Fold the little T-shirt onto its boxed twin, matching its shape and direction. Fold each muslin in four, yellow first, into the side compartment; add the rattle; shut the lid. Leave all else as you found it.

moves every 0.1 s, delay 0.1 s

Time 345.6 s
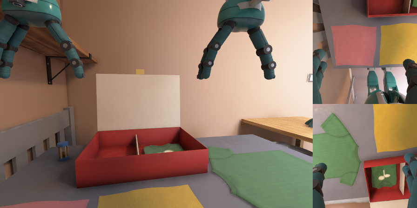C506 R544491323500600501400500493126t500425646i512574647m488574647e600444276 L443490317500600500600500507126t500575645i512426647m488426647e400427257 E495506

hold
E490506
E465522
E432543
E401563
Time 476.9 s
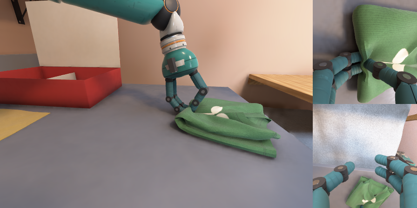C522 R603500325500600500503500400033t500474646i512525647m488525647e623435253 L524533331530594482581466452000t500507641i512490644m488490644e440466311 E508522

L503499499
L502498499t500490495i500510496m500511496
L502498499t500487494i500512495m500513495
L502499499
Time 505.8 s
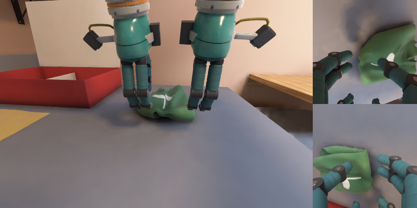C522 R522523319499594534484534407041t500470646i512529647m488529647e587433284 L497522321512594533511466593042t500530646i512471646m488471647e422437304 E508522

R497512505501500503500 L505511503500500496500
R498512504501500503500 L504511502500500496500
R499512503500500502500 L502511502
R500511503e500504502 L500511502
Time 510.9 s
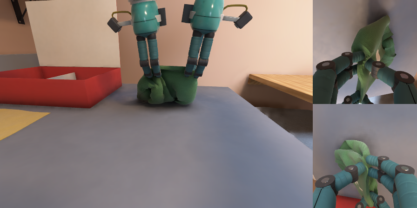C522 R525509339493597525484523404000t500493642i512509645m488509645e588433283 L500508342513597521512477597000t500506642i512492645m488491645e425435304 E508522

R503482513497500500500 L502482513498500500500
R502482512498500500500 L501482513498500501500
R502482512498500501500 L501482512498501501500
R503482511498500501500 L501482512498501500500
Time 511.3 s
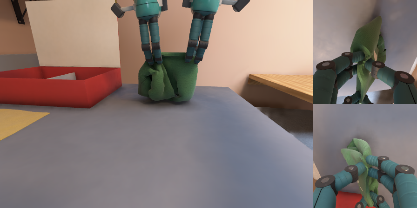C522 R526502344492597521484520403000t500493642i512509645m488509645e586432284 L501502347513597518512480597000t500506642i512492645m488491645e428434304 E508522

R503483510498499500500 L501483511498500500500
R502483510 L500483510
R502484510499500500500 L500483510499500500500
R502484509499500500500 L500484510499500500500
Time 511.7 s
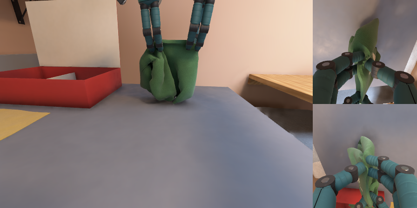C522 R527494349492598519484517403000t500493642i512509645m488509645e583432284 L501494351513598516513483598000t500506642i512492645m488491645e430433304 E508522

R502485508498500500500 L500486508499500501500
R502486507 L501487507499500501500
R502487507499500500500 L500487507499500500500
R501488506 L500488507499500500500
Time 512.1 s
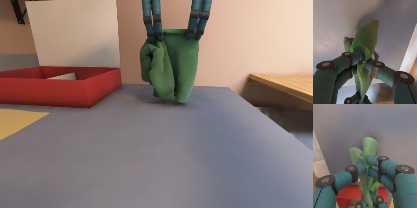C522 R528488352491598517484515402000t500493642i512509645m488509645e580431285 L502488355513598514513485598000t500506642i512492645m488491645e434432305 E508522

R501490505499500500500 L500489506
R502491504 L500491505499499500500
hold
R501498501 L499499501
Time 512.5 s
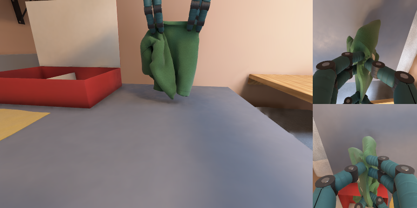C522 R528483354491598515484514402000t500493642i512509645m488509645e578430286 L502483357513598512513486598000t500506642i512492645m488491645e436431305 E508522

hold
hold
hold
hold
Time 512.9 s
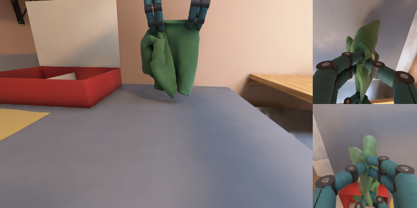C522 R528483354491598515484514402000t500493642i512509645m488509645e578430286 L502483357513598512513486598000t500506642i512492645m488491645e436431305 E508522

hold
hold
hold
hold
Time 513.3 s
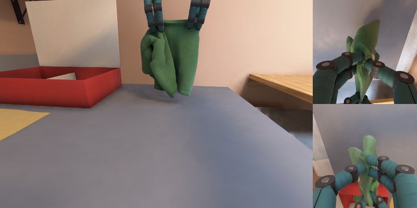C522 R528483354491598515484514402000t500493642i512509645m488509645e578430286 L502483357513598512513486598000t500506642i512492645m488491645e436431305 E508522

hold
hold
R500501494 L498501494
R499501487499500500500 L497501487499500501500
R498500481 L497500482
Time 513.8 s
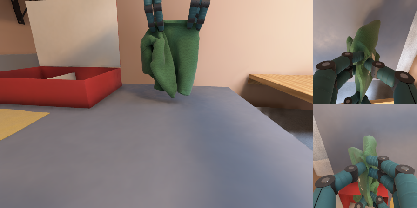C522 R527484352491598515484513402000t500493642i512509645m488509645e579430285 L502484354512599512513487598000t500506642i512492645m488491645e434431304 E508522

R498500478499500500500 L497500479499500500500
R497500476498500500500 L496500476498500500500
R496500474498500500500 L495500474e486492494
R496500472498500500500 L495500472498500501500e487491493
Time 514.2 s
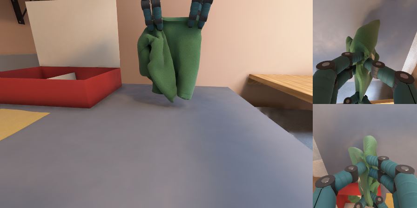C522 R526484342491599513484511402000t500493642i512509645m488509645e584427282 L500483344512599510513489598000t500506642i512492645m488491645e429428302 E508522

R496500470498500500500e510490491 L496500470e487493493
R496501469497500500500 L495501470498500500500e486495494
R496500469 L495500469497500500500e487495494
R496501469498500500500 L495501469e488495494
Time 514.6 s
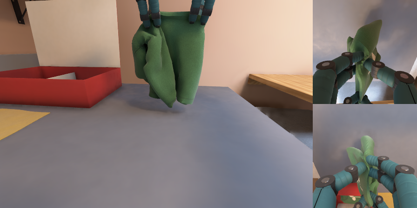C523 R527489330491599510484508402000t500493642i512509645m488509645e591428279 L502489333511599507514491599000t500506642i512492645m488491645e426431301 E508522

R496502469498499500500 L495502470498500501500e489495494
R497503471497500500500 L496503471498500500500t500485492
R497504473 L496504472497500500500
R497505475498500500500 L496505475
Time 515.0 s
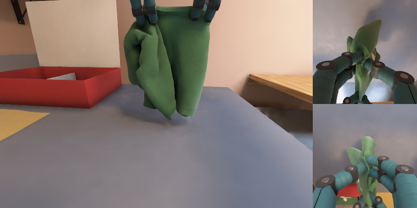C522 R522485318491599507485506401000t500493642i512509645m488509645e591421275 L497485321511599505514493599000t500506642i512492645m488491645e419424297 E508522

R498505477 L496505478498500500500
R498505481 L497505481
R498505485499500500500 L497505485
R500505494498500500500 L498506494499500501500
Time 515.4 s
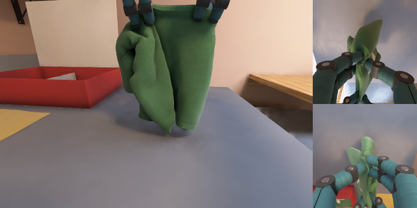C522 R521487309491599506485505401000t500493642i512509645m488509645e593420274 L496487312511599503514495599000t500506642i512492645m488491645e416424296 E508522

R501506504 L500507504
R502508510 L501509510499500500500
R502509512499500500500 L501509512499500500500
R502510513 L501510512499500500500
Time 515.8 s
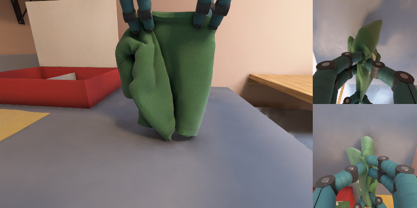C522 R521489311490599504485503401000t500493642i512509645m488509645e593423275 L496489314510599502514497599000t500506642i512492645m488491645e418426298 E508522

R502511513499499501500 L501511513499500500500
R503512515499499501500 L501512515499500500500
R503512516498500500500 L502513515499500500500
R503513516 L502514516498500500500e507508506
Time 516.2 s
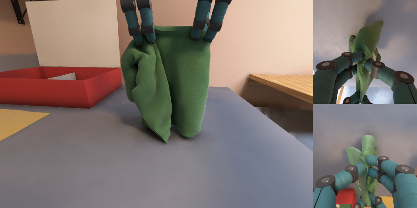C522 R522494317490599502486500401000t500494642i512509645m488509645e591427278 L497494320510599500514499599000t500506642i512492645m488491645e420429300 E508522

R502515516499500500500 L501514517498500500500m500515493e509507506
R502515517498500501500 L501516517498500501500
R503515518498500501500 L502517517498500501500
R503517519498500500500 L502517518498500500500
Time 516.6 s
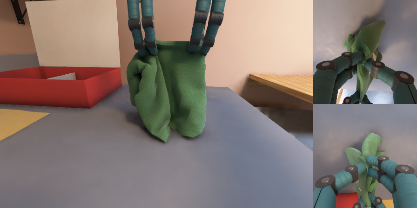C522 R523499324489599499486498401000t500494642i512509645m488509645e589432282 L498499327509600497515502599000t500506642i512492645m488491645e424433303 E508522

R503518519497500500500 L502517518498500500500
R503518518497499500500 L501518518498500500500t500485492
R503518517498499501500 L501519518498500501500
R503518517498500501500 L501519518498500501500
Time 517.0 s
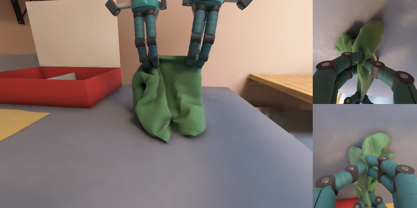C522 R524508332489599495487493401000t500494642i512509645m488509645e586438286 L499507335509599492515506599000t500506642i512492645m488491645e428439306 E508522

R503519517498500500500 L502519517497500500500
R502519517497500500500 L502519516497500500500
R502519516t500515492 L501518516498500500500
R503519515498500500500 L501519515498500501500
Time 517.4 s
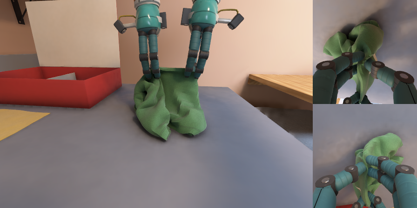C522 R525514338488599491486490401000t500494642i512509645m488509645e581445290 L500514341509599488515510598000t500506642i512492645m488491645e434445309 E508522

R503518514498500500500 L501518514498500501500
R503517513498500500500 L501517513
R502517512498500500500 L501516512499500500500
R502516511498499500500 L501516510498500500500
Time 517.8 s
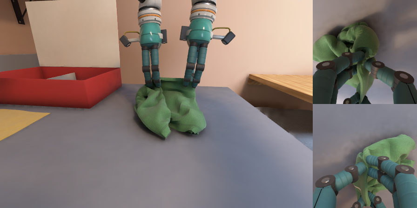C522 R526521344488599488487486402000t500494642i512509645m488509645e576452292 L501522347508599485515513598000t500506642i512492645m488491645e439452310 E508522

R502516510 L501515510
R502515509499500500500 L500514509499500500500
R502513507 L500512507499501501500
R501512506499500500500 L500512506
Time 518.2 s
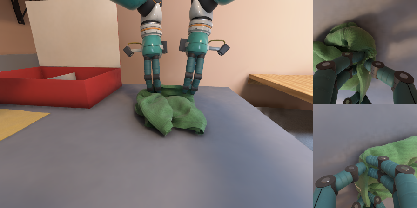C522 R527528348488598485487484402000t500494642i512509645m488509645e571458294 L501528351508598483516516597000t500506642i512492645m488491645e444457311 E508522

R501510506499500500500 L500510506500500500500
R501507503 L500506504
hold
hold
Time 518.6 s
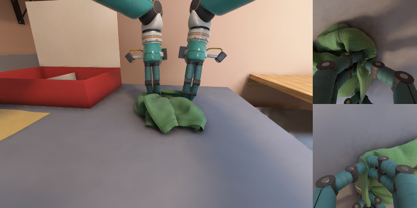C522 R527531350488598484487483402000t500494642i512509645m488509645e568460294 L501531353507598482516517597000t500506642i512492645m488491645e446459311 E508522

hold
L499501501501499500500t500487493i500512495m500513494
L500500501502499499500t500488495i500510496m500512495
L500500502503499499500t500493497i500507497m500508497
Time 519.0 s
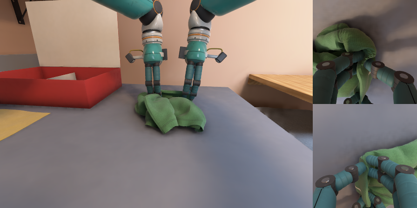C522 R527531350488598484487483402000t500494642i512509645m488509645e568460294 L502531353508598484516515598000t500506642i512492645m488491645e446459311 E508522

L500499502504499500500t500503501i500498500m500500499
L500500502504499500500t500510503i500493502m500494501
L500499502504500499500t500511503i500493502m500494501
L500499502504500499500t500513502i500490501m500491501
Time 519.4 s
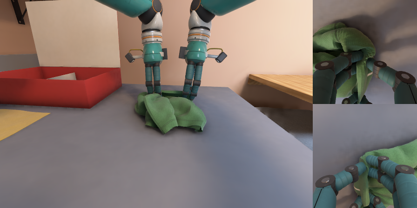C522 R527531350488598484487483402000t500494642i512509645m488509645e569460294 L502531354509599489515510598010t500514645i512487646m488487646e443458311 E508522

Rt500515492 L501499501504500499500t500506501i500492501m500493501
L501500501503499499500t500505500i500493500m500490500
L500499502503499499500t500503500m500491500
L500496501503500500500t500507500i500492500m500488500
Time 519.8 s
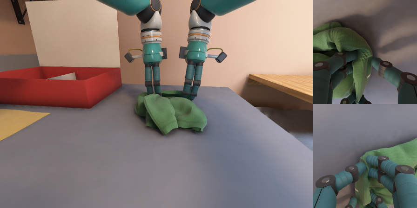C522 R527531350488598484487483402000t500494642i512509645m488509645e569460294 L502531355510599494514505599026t500521646i512479647m488477646e441456311 E508522

L500493501m500490500
Ri500486494 L501491500501500500500i500496500m500496500
L500490500m500502500
L500488500501500500500m500504500
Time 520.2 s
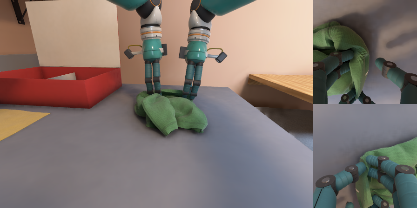C522 R527531350488598484487483402000t500494642i512509645m488509645e569460294 L502527355510599496514503599038t500527646i512474647m488470647e440454311 E508522

L500487501m500504500
Rt500516492 L500487500501500500500
L500488500501500500500
L499489499501500500500
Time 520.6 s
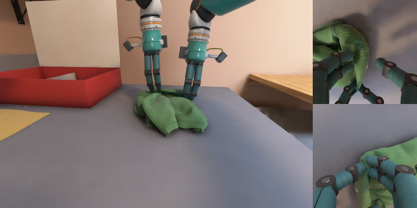C522 R527531350488598484487483402000t500494643i512509645m488509645e569460294 L502521355510600498514501599036t500527646i512474647m488474647e439451310 E508522

Rm500486494 L497490498501500501500e497490498
Rt500516491 L494490497e496488498
Ri500485493 L492491495500500502500e494491498
L491492494e491494498
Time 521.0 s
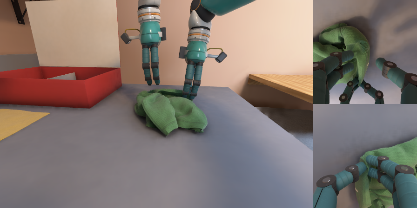C522 R527531350488598484487483402000t500494643i512509645m488509645e569460294 L499517354508600499514500599036t500527646i512474647m488474647e437446309 E508522

L491492494500500502500e491492497
L490494494
L490495493500500501500
L491495494500500501500
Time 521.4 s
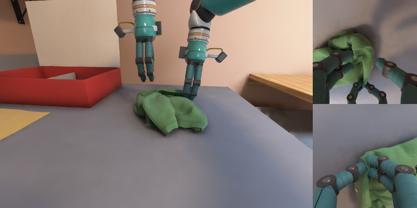C523 R531536351488598485487483402000t500494643i512509645m488509645e572465295 L498519352506600499515500599036t500527646i512474647m488474647e436449310 E508522

L493498495
L496499497
hold
hold
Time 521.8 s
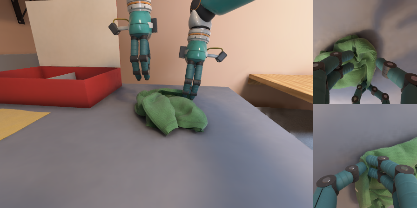C523 R531536351488598485487483402000t500494643i512509645m488509645e572465295 L497519351505600499515500599036t500527646i512474647m488474647e434448309 E508522

hold
L502502499t500495500i500505500m500505500
L505504497
L507507495500500499500t500495500i500505500m500505500
L507508495t500495500i500505500m500505500
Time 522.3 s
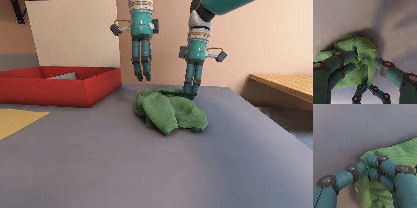C523 R531536351488598485487483402000t500494643i512509645m488509645e572465295 L498520350506600499515500599027t500522646i512478647m488478647e435448309 E508522

L507509495500500499500t500498500i500502500m500502500
L507510495500500499500t500493498i500505499m500504499
L506511496500500499500t500498500i500503500m500502500
L504511497500500499500t500494498i500505499m500505499
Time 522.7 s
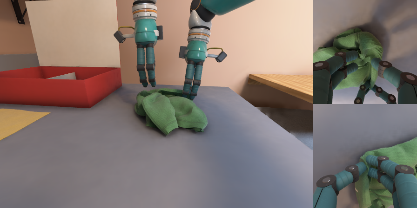C523 R531536351488598485487483402000t500494643i512509645m488509645e572465295 L502525347507600499515500599017t500517645i512483646m488482646e436450310 E508522

L503512498500500499500t500501501i500501501m500501501
L502513498
L501513498i500499500
L501513499
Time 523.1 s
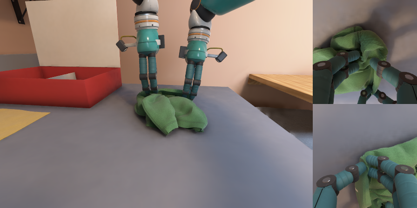C523 R530536351488598485487483402000t500494643i512509645m488509645e572465295 L502530347508600499515500599017t500517646i512483647m488483647e436453311 E508522

L501512500
L500512500
L500510500
L500508500
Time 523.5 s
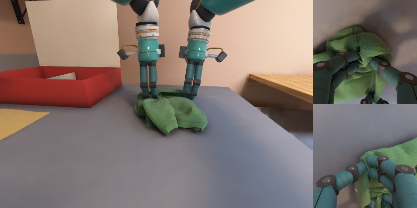C523 R530536351488598485487483402000t500494643i512509645m488509645e572465295 L503535347508600499515500599017t500518646i512483646m488483647e437456311 E508522

hold
L500502500m500500499
Lt500498500i500502501m500502500
Lt500495498i500503499m500504499
Lt500490496i500507498m500508498
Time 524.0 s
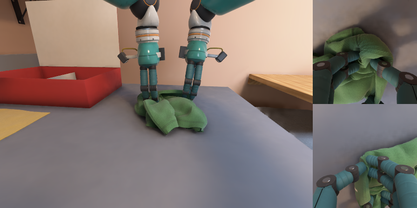C522 R527531350488598484487483402000t500494643i512509645m488509645e569460294 L499531346508600499514500599013t500515645i512485646m488485646e434451310 E508522

Lt500487494i500510496m500511496
Lt500488495m500510496
Lt500487494i500511495m500512495
Lt500487494i500511496m500511496
